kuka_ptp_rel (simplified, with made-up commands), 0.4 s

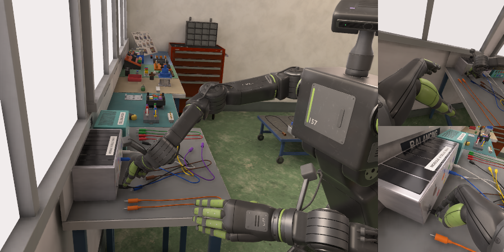R joints 81 12 -107 51 -127 88 -21, 661 -235 47, 46 -10 -88, -20 -98 1, 0, tips 15 41 123, 17 52 124, 6 45 63, -10 43 56, -22 41 51. L joints 31 50 -26 99 101 -43 14, 526 163 191, -2 -85 -53, -96 17 -23, 96, tips 15 12 123, 21 -106 124, 4 -106 125, -13 -107 122, -28 -104 102. Torso joints 455. Base. Camera 833 653 602, -37 -86 -36, -92 38 6

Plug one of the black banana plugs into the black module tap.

R: SET_thumb({thumb_x -0.9, thumb_y -14.5, thumb_z 4.6})
R: SET_index({index_x -2.5, index_y 14.6, index_z 4.9})
R: SET_middle({middle_x 0.0, middle_y 0.0, middle_z 5.9})
R: SET_ring({ring_x 0.1, ring_y -3.2, ring_z 4.3})
R: SET_little({little_x -0.1, little_y -1.1, little_z 3.1})
